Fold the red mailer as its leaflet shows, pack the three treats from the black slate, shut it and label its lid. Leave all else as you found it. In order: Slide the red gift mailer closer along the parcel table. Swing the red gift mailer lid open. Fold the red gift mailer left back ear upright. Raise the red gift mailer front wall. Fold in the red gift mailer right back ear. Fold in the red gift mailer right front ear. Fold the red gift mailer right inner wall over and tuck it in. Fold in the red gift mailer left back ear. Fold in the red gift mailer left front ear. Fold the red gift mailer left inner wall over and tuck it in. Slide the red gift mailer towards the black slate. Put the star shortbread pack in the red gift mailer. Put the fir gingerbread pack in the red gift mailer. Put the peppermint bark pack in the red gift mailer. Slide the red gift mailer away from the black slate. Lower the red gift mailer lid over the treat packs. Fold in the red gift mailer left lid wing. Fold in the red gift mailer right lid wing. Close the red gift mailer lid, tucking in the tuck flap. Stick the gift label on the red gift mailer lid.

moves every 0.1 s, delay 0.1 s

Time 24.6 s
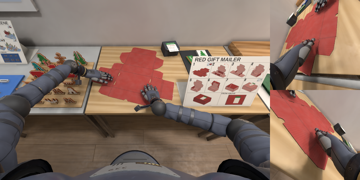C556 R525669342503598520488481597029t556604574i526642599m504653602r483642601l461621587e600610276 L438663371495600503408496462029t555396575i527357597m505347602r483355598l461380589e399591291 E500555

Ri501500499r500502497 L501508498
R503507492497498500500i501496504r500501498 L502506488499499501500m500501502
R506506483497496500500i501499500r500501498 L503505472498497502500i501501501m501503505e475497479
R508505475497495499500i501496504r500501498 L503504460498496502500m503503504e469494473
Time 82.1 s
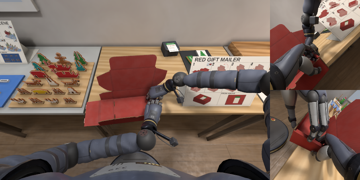C556 R532658334500600500400500495005t517538623i528557624m504559623r487561621l473561609e610567299 L531645312516589543471546416054t515487624i522417625m504418626r488419621l473417609e438630260 E500556

Rt501498500i502503500m500503500r500504500l500503500 Lm501502500
Rt501497500i502504500m500504500r500505500l500505500 Li498513500
Rt500491500i499507500m500507501r500504500l500507500 Li499514500
Rt499491501i495507501m500506502r500502501l500505500 Lm502501500
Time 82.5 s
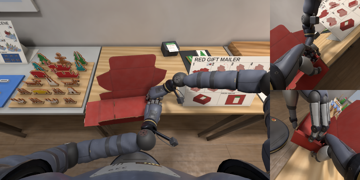C556 R532658333500600500400500494013t517535623i530561624m504564623r487566621l473566609e610567299 L531645313516589543471546416053t515487624i521417626m504420626r488419621l473417609e437630261 E500556

Ri493505501m500502502 Li499514499
Rt499497501 Li499515499
Ri496500500
Lm501500499
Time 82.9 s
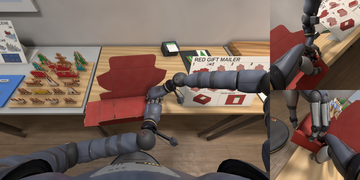C556 R532658333500600500400500494026t516526624i523567625m504567625r487567622l473570609e610567299 L531645313516589543471546416053t515487624i521418626m504420626r488419621l473417609e437630261 E500556

Ri498500500 Li499515498
Li499516498
Lm501499500
hold
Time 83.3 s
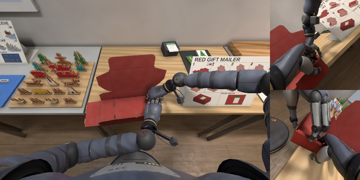C556 R532658333500600500400500494026t515526624i521567625m504567625r487567622l473570609e610567299 L531644313516589543472546416052t515487624i521418625m504421625r488419621l473417609e437630261 E500556

Lt500499500i499516498
Rt500496500i500505500m500505500r500505500l500505500 L498510500m501498501
Rt500487500i500513500m500513500r500513500l500511500 L494500497496498503500i499517498m501497501e500500503
Rr500512500 L489491494495497503500
Rl500507500 L480491493496495502500
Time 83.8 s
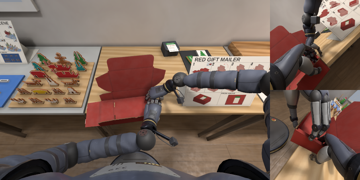C556 R532658333500600500400500494036t515521624i521573625m504573625r487573622l473575609e610567299 L530644312515590542472545415051t515487624i521420625m505421625r488419621l473417609e437629261 E500555

R500496499l500504500 L471495493498493500500i499510498m501495501
R499481499m500501500l500502500 L462500492499494500500i500499500m499500500
R499465500 L457501493i501489502e461493490
R499457500 L454501494i501487502e454488492
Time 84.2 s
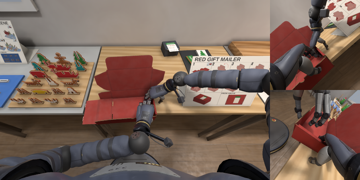C556 R532654333500600500400500494052t515513624i521580625m504580625r487580622l473583609e610565298 L518641308510591540479541411046t515487624i520434624m505418626r488419621l473417609e430630256 E500556

R500459500500501501500 L453501495i501490501e451485490
R500472498502504507500 L452501495m500501500e450480488
R500486497504506514500 L454502497i500498500e452476489
R500494495505507517500 L464503501e463478492
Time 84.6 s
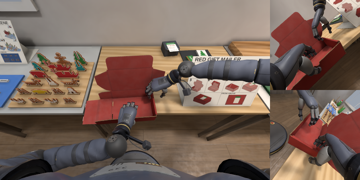C556 R532638333496600502400496497052t515513624i521580625m504580625r487580622l473583609e616556295 L498642306510591540479541411052t515487624i521421625m504419625r488419621l473417609e409623252 E500556

R500496496506508517500 L476503505e476484498
R499496497506509517500 L488502505e489491501
R499495496505509517500
R499495496505508517500
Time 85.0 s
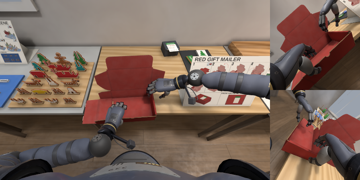C556 R530635331472595512405471507052t515513624i521580625m504580625r487580622l473583609e625565283 L487643307510591540479541411052t515487624i521420625m504420625r488419621l473417609e397616250 E500556

R499496496506508516500
R498496496506508516500 L499500503
R497496496505509516500 L497500507
R494499496503511514500 L496500509
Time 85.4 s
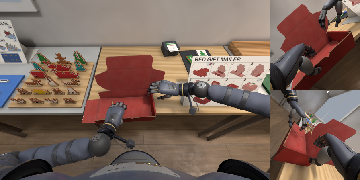C556 R529633330452585524416448515052t515513624i521580625m504580625r487580622l473583609e629577270 L486643308510591540479541411052t515487624i521420625m504420625r488419621l473417609e397616251 E500556

R491502496501513510500 L496500508
R488505496499515506500 L497500508
R485506496497517504500 L497500509
R483507497495518503500 L496500509t499500500
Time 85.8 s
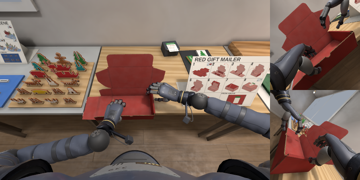C556 R525633329445576535429436528052t515513624i521580625m504580625r487580622l473583609e628589260 L485643312510591540479541411052t515487624i521420625m504420625r488419621l473417609e396615252 E500556

R482507497494519502500 L496500508
R481508499494517500500t500499500
R480508501493513498500 L500500502
R478508504491508494500
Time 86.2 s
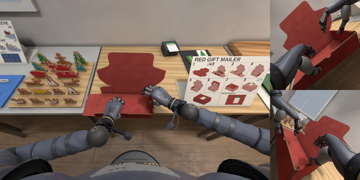C556 R518636328454578542441437551052t515514624i521580625m504580625r487580622l473583609e623599256 L484643315510591540479541411052t515487624i521420625m504420625r488419621l473417609e395613253 E500556

R476510507489503490500
R475513510488500487500
R476514510488499486500 Lt501500500
R485509505492499491500
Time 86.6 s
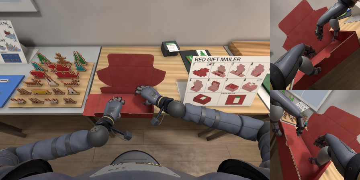C556 R509641331467589532438454564052t515513624i521580625m504580625r487580622l473583609e615599273 L484643315510591540479541411052t514487624i521420625m504420625r488419621l473417609e395614253 E500556

hold
R501500499
hold
hold
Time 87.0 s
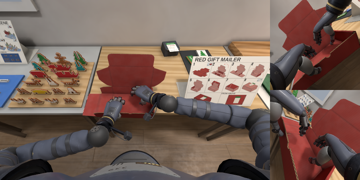C556 R505644332474593526434464566052t515513624i521580625m504580625r487580622l473583609e611597281 L484643315510591540479541411052t515487624i521420625m504420625r488419621l473417609e395614253 E500556

hold
R499499500 L499500500
hold
hold
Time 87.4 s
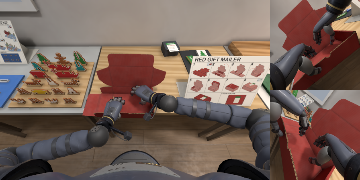C556 R505644332474593526434464566052t515513624i521580625m504580625r487580622l473583609e611597280 L484643315510591540479541411052t515487624i521420625m504420625r488419621l473417609e395613253 E500556

hold
L499500500
hold
R493504502500503500500 L494492501498501501500t500508500i500492500m500492500r500492500l500492500
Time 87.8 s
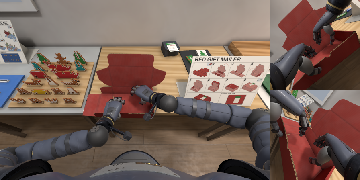C556 R505643332474593526434464566052t515513624i521580625m504580625r487580622l473583609e611597280 L484643315510591540479541411052t515487624i521420625m504420625r488419621l473417609e395613253 E500556

R481512507500509500500e475521504 L485479503495503502500t500509500i500491500m500491500r500491500l500491499
R475521510500511499500 L474474510492505502500l500494499
R477526509500510499500 L467481518489507503500
R485526505500506500500 L463489525488505503500
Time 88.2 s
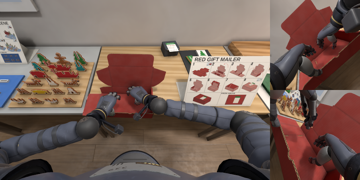C556 R498650335478593528442464573052t515513624i521580625m504580625r487580622l473583609e602604282 L476635317509595531473532409069t515495624i521411626m504411625r488410621l473411609e388606257 E500556

R494521502 L462494528488501503500e476459512
R500513500 L461499528490497503500e482466507
R501507499500501500500 L461503529492494502500
R502507499 L461508528494493501500
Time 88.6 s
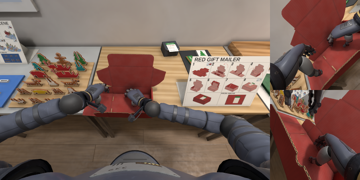C556 R495656336478593529445464575050t515515624i521580625m504580625r487580622l473583609e595610280 L459634329505599516472517406070t515496624i521411625m504411625r488410621l473411609e377589262 E500556

R504506497t500497501 L464512525496493501500
R507506495t501496501 L469514521498494501500
R508505493t500493501 L474516518501494500500
R507504493t500490501 L477517515502493500500
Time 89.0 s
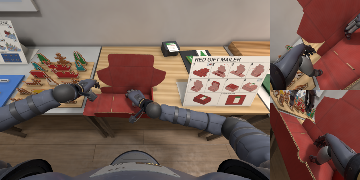C556 R496656334479593529446464576044t516521624i521580625m504580625r487580622l473583609e597610278 L445638339502599511481511403070t515496624i521411625m504411625r488410621l473411609e375584261 E500556

Rt499488501 L479518514502493500500
Rt499486501 L484514512501495500500
Rt499485501
Rt499484500
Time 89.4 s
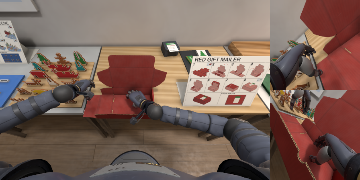C556 R497656333478593530446463576046t516519624i521580625m504580625r487580622l473583609e598611277 L437645344502599513489513402070t515496624i521411625m504411625r488410621l473411609e375585259 E500556

Rt499484500
Rt498483500 L500500500
Rt498483500
Rt498483500
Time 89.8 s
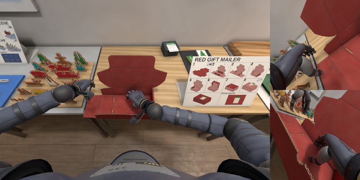C556 R497656334478593530446463576048t516517624i521580625m504580625r487580622l473583609e598611277 L437645344502599513489514402070t515496624i521411625m504411625r488410621l473411609e375585259 E500556

Rt498482500 L508508504500497500500
Rt498482500 L521523511500493500500
Rt498482499 L532528511501493499500e527535517
L536520502502496497500
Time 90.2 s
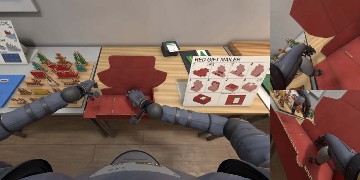C556 R497656334478593530446463576051t515515625i521580625m504580625r487580622l473583609e598610278 L442651347501599514495514401070t515496624i521411625m504411625r488410621l473411609e379591262 E500556

L528509492505500493500
R503507498t498483499 L514503485507502488500
L507500476507502488500
L511499466504502493500
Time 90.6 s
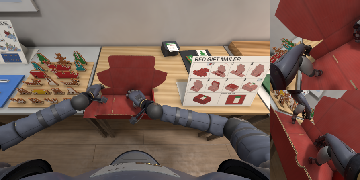C556 R497655334478593529446463576052t515513624i521580625m504580625r487580622l473583609e598610278 L452655343513597521498521402070t515496624i521411625m504411625r488410621l473411609e383599261 E500556

L524499464502501497500
Rt499488500 L539499471
Rt499491500 L548500485e527529507
Rt499492500 L552501502e537531520
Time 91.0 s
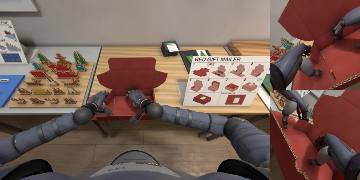C556 R497655334479593529446464576056t515509624i521580625m504580625r487580622l473583609e598610278 L464654330518595524498525403070t515496624i520411625m504411625r488410621l473411609e384603253 E500556

Rt499493499 L542501510i501500500
Rt499494499 L522500508
hold
Rt498495500 Lm500498500
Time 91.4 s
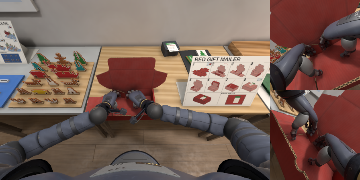C556 R497655333479593529446464576055t516510623i521580625m504580625r487580622l473583609e598610278 L477654332518595524498524403070t515496624i521411625m504412625r488410621l473411609e396613258 E500555

Rt498496501
Rt499498501
Rt499498501 Lm500497500
Rt499499500 L500501503
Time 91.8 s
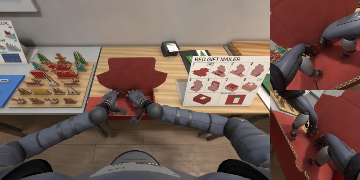C556 R497655333479593529446464576054t515511624i521580625m504580625r487580622l473583609e598610278 L477654332518595524498524403070t515496624i521411625m504412625r488410621l473411609e396613259 E500556

hold
hold
Rt499498501 Lm500497499
Rt499499501
L496500501t500503500i500496500m500493499r500497500l499495498
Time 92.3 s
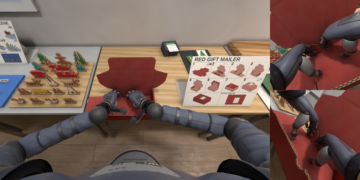C556 R497656333479593529446464576053t515513623i521580625m504580625r487580622l473583609e598610278 L477654332518595524498524403070t515496624i521411625m504411625r488410621l473411609e396613259 E500556

L479499499501500499500t500512500i500488500m500484499r500489500l500492497
L461499497502501497500t500512500i500491501m500482499l499488495
L455498497503501497500i500493500m500484499r500492500
Rt499497501 L458498498502501497500m500499501e468468483
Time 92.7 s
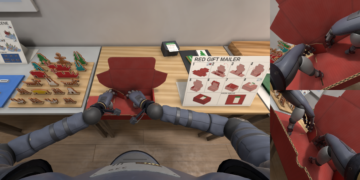C556 R497656333479593529446464576051t515515624i521580625m504580625r487580622l473583609e598610278 L469654331520595525498526404093t515507624i521401626m504396624r488401622l473403606e388608254 E500555

L463498499502501498500m500505501e474469487
L467498500502500498500m500506501
Rt500497501 L469497500
L470497496501500499500
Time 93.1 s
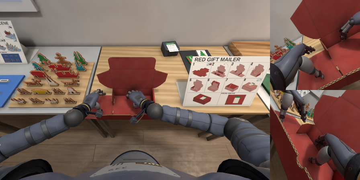C556 R497656333479593529446464576051t515514624i521580625m504580625r487580622l473583609e598610278 L453652331524593528498530405096t515509624i521399626m504396625r488397622l472398604e377595248 E500555

Rt500496500 L476498485m500501500
L485499474
L498500469500500499500
Rt500496500 L510501472
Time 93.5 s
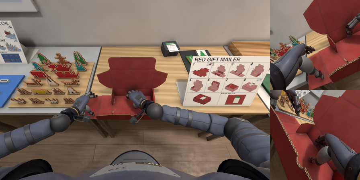C556 R497656333479593529446464576051t515514624i521580625m504580625r487580622l473583609e598610278 L443651324525592529498531405096t515509624i521399626m504397625r488397622l472398604e371585241 E500556

L523501491
L531501512
Rt500495501 L531500529e520534524
L529500536e522530529
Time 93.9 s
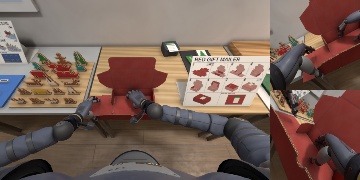C556 R497656333479593529446464576051t515514624i521580625m504580625r487580622l473583609e598610278 L451651320525592530498531405096t515509624i521399626m504397625r488397622l472398604e374591240 E500556

L532500527e524529525
L537501513
L537501504
L535500500500500500500
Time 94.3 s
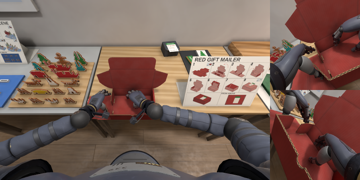C556 R497656333479593529446464576052t515514625i521580625m504580625r487580622l473583609e598610278 L465651330525592529498531405096t513509624i521399626m504397625r488397622l472398604e384604250 E500555

Rt501495500 L532500498t503500500
L526500499t504499500i501498499
L515501500t504500500
Li501497499
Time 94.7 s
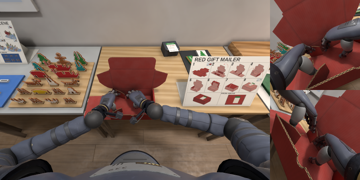C556 R497656333479593529446464576051t515514624i521580625m504580625r487580622l473583609e598610278 L478651329525592529498531405093t514507624i521400626m504397625r488397622l472398604e394613253 E500556

Rt500494500 Lt502502500i501495498
Li501494498
Li500494498
Lt500501499i500493497
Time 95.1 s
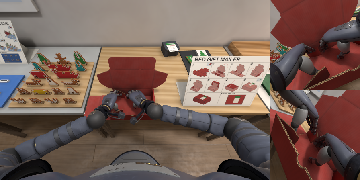C556 R497656333479593529446464576052t515514624i521580625m504580625r487580622l473583609e598610278 L479651329525592529498531405094t517508624i521401626m504397625r488397622l472398604e395614253 E500556

hold
hold
Lt499502499i500494497
Rt500495501 Li500494497
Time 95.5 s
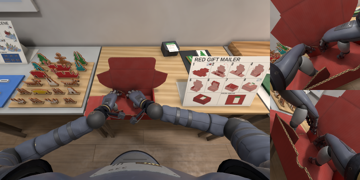C556 R497656333479593529446464576052t515514624i521580625m504580625r487580622l473583609e598610278 L479651329525592529498531405094t517508624i521399626m504397625r488397622l472398604e395614253 E500556

L500500500i500494497
Lt500501499i500493496
Lt500498500i500493496
Lt500496501i501492496
